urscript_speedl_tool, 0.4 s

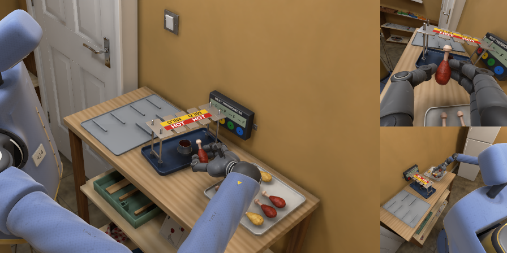R 105 969 1196, -46 37 81, 82 -18 55, 27, tips 0 -26 176, 15 21 177, -15 26 178. Base. Camera 1103, 4 58 81, 100 -6 0

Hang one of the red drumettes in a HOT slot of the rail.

speedl(in_tool([0.051, -0.077, 0.136, 0.04, 0.46, 0.18]), a=5)
rq_move(234)
set_thumb([0.000, 0.000, 0.000])
set_index([0.000, 0.000, 0.000])
set_middle([0.000, 0.000, 0.000])
set_base([0.000, 0.000, 0.000])
